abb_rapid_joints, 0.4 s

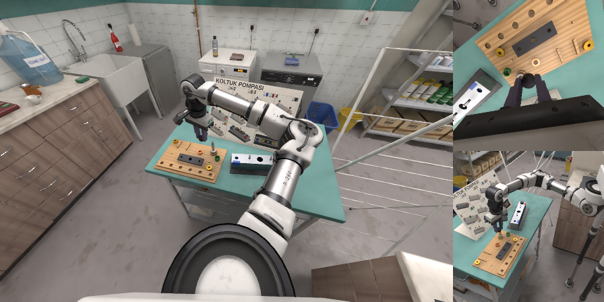R joints 37 92 -81 102 -86 98 -83, 728 121 1008, 0 1 -100, 53 85 1, 26. Torso joints 673. Camera 248 2 1462, 66 1 -75, 2 -100 0
MoveAbsJ [37.1,92.3,-80.6,102.0,-85.7,98.3,-82.7], vmax, fine, tool0;
g_MoveTo 26.5;
Set_torso [673.3];

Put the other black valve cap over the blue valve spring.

MoveAbsJ [53.4,93.3,-79.9,112.6,-82.8,97.6,-129.6], vmax, fine, tool0;
g_MoveTo 0.0;
Set_torso [674.3];
